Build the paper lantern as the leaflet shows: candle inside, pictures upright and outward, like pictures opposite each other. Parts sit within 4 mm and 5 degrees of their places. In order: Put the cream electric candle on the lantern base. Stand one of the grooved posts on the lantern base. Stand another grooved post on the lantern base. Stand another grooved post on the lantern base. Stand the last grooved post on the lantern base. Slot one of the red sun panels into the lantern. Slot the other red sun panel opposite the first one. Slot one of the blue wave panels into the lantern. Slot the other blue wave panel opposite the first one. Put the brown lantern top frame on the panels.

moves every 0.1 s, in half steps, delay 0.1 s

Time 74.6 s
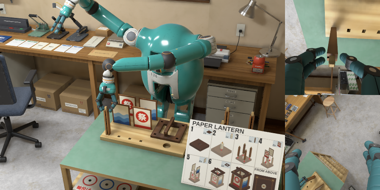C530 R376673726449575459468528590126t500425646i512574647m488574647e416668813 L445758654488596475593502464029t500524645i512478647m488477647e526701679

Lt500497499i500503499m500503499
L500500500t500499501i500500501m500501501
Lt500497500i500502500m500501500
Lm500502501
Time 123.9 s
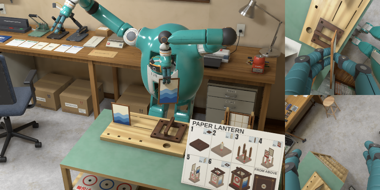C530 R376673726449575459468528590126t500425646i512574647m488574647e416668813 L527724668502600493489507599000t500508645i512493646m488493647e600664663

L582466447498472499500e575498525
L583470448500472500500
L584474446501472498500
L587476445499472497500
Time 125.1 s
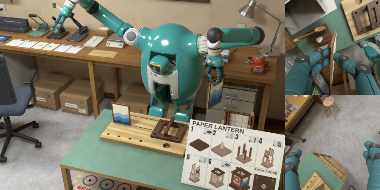C530 R376673726449575459468528590126t500425646i512574647m488574647e417668813 L584709633507600496432507573000t500508645i512493646m488493647e637670679

L593496451500472500500
L590500452498474499500
L591504454499474497500
L590506453499472497500
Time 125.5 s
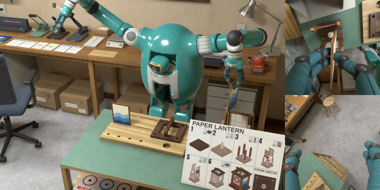C530 R376673726449575459468528590126t500425646i512574647m488574647e417668813 L605708622508600499418507557000t500508645i512493646m488493647e641673681

L579508459499474497500
L566512468499480497500
L541520479498488499500
L516526491
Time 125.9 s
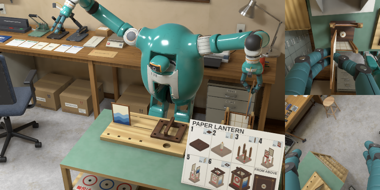C530 R376673726449575459468528590126t500425646i512574647m488574647e417668813 L622710614509600501409508541000t500508645i512493646m488493647e641675680

L505520498500498500500
hold
hold
hold
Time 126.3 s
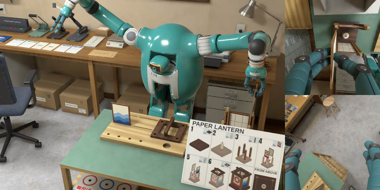C530 R376673726449575459468528590126t500425646i512574647m488574647e417668813 L625714612509600501408508538000t500508645i512493646m488493647e642676680

L498498495e495494497
L499500490e494492494
hold
L499506497
L500510500
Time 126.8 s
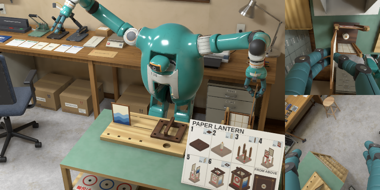C530 R376673726449575459468527591126t500425646i512574647m488574647e417668813 L625714611509600501408508538000t500508645i512493646m488493647e641675680

L502516501
L500518500
L500518500
L500512500
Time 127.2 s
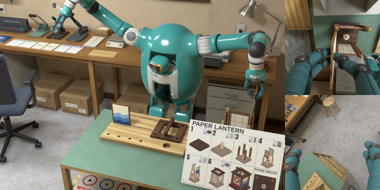C530 R376672726449575459468528590126t500425646i512574647m488574647e417668813 L625717611509600500408508538000t500508645i512493646m488493647e642676680

hold
hold
L500502500
L500506500
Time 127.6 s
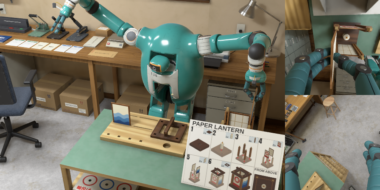C530 R376673726449575459468528590126t500425646i512574647m488574647e417668813 L625719611509600500408508538000t500508645i512493646m488493647e642676680

L500508500
L500510500
L500514500
L500514500
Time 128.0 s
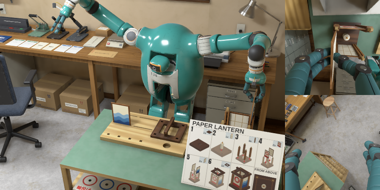C530 R376673726449575459468528591126t500425646i512574647m488574647e417668813 L625721611509600500408508538000t500508645i512493646m488493647e643677680

L500508500
hold
hold
L499514502
L499530502t500483491i500512495m500514493
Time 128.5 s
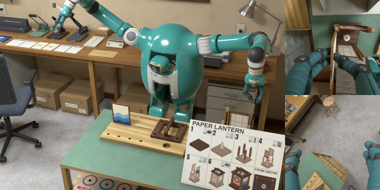C530 R376673726449575459468528590126t500425646i512574647m488574647e417668813 L625722611509600500408508538000t500508645i512493646m488493647e643677681

L500546500t500484492i500511495m500514494
L500558500m500513494
L500568500
L500574500t500485492i500510495
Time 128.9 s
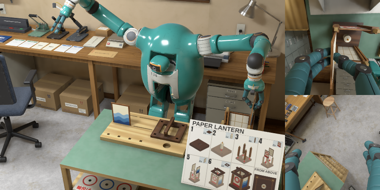C530 R376673726449575459468528591126t500425646i512574647m488574647e417668813 L625732611509600500408508538000t500508645i512493646m488493647e644679681

L500576500
L499572502i500510496
L499564502t500485493e500506496
L500554500
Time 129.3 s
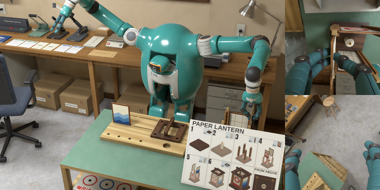C530 R376673726449575459468528590126t500425646i512574647m488574647e417668813 L625748611509600501408508538000t500508645i512492646m488493647e645683681

L498542499m500512495
L500534500
L500526500
L499522502
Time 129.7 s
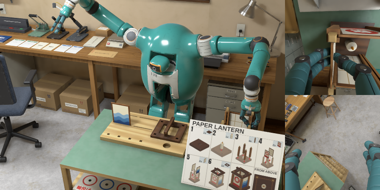C530 R376673726449575459468528590126t500425646i512574647m488574647e417668813 L625758611509600500408508538000t500508645i512492646m488493647e645684679

L500512500
L500504500
hold
hold
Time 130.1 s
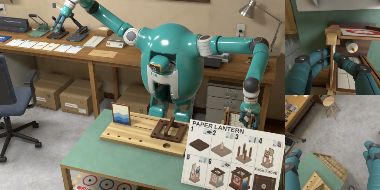C530 R376673727449575459468528590126t500425646i512574647m488574647e417668813 L624760611509600500408508538000t500508645i512492646m488493647e645685679

Lt500489495i500508497m500510496
Lt500496499i500503499m500503499
Lt500501500i500499500m500499500
Lt500502500i500498500m500498500
Lt500503500i500497500m500497500
Lt500504500i500496500m500496500
Lt500508500i500493500m500492500
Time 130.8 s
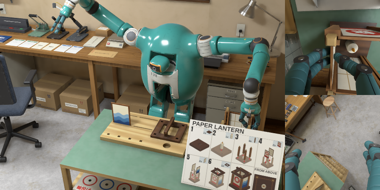C530 R376673726449575459468527591126t500425646i512574647m488574647e417668813 L624761611509600500408508538004t500511646i512490647m488491647e645685679

Lt500506500
hold
hold
L500496500
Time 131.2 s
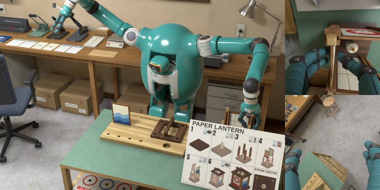C530 R376672726449575459468528590126t500425646i512574647m488574647e417668813 L624761611509600500408508538017t500518646i512484647m488483647e645685679

L500478500
L500456500t500501500i500499500m500499499
L495444502500498500500
L483444506500494500500t500501500
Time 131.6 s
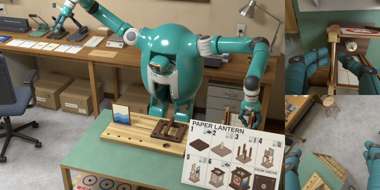C530 R376673726449575459468528591126t500425646i512574647m488574647e417668813 L625756611509600500408508538018t500518646i512483647m488483647e645684680

L453456520498488499500
L425472532496480500500
L410484539490476501500
L403488543486474504500
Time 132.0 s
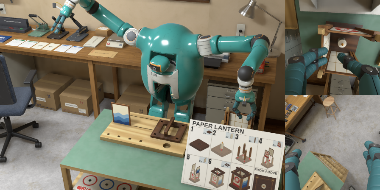C530 R376673726449575459468527591126t500425646i512574647m488574647e417668813 L615747615509600499405509530020t500519646i512482647m488482646e645681681

L401492544484474507500e497486501
L401494544483474511500
L402494542481474514500
L403500545481472514500
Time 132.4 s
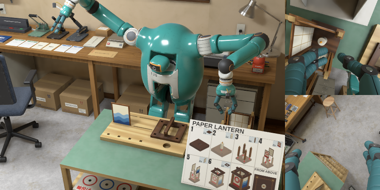C530 R376672727448575459468528590126t500425646i512574647m488574647e417667814 L593744624505599488401507510020t500519646i512482647m488482646e645679682

L401498544481472517500
L402498542484474521500e477486480
L403500543492474518500
L404500541502474517500
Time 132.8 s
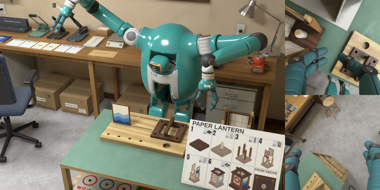C530 R376673726448575459468527591126t500425646i512574647m488574647e417668813 L571744633497597474401494490020t500519646i512482647m488482646e641677678

L403500540505474516500
L400504541506472517500
L400504541507472516500e429488459
L402504542507474516500e422486464
